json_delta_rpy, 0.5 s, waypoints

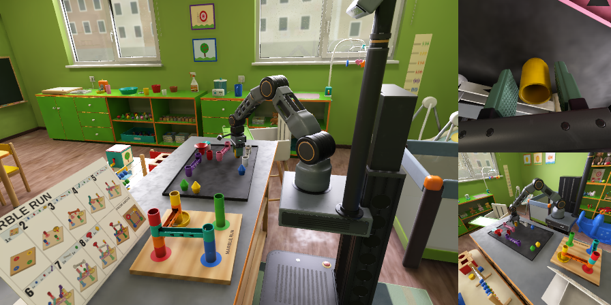R 447 -329 40, 0 1 -100, 51 -86 0, 48. Base. Camera 144 996 624, 24 -89 -40, -97 -24 -4

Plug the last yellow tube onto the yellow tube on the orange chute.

{"arm": {"position": {"x": 0.0, "y": 0.0, "z": 0.2}, "rotation": {"roll": 0.1, "pitch": -0.4, "yaw": 0.3}, "grip": 0.00}}
